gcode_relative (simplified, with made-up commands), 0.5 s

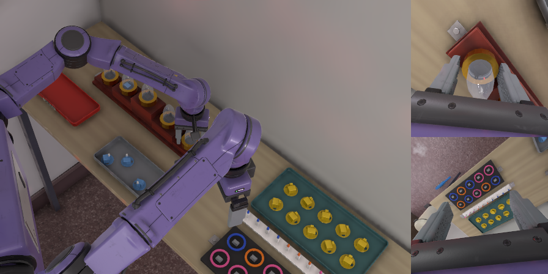R 520 -213 415, 0 0 -100, 0 100 0, 94. L 600 198 55, 0 0 -100, -91 41 0, 62. Base. Camera 260 -685 1323, 24 55 -80, 94 -35 5

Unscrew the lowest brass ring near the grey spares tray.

T2 G91 G1 X0.3 Y0.0 Z0.2 A-0.1 B-0.1 C-59.2 S61.9
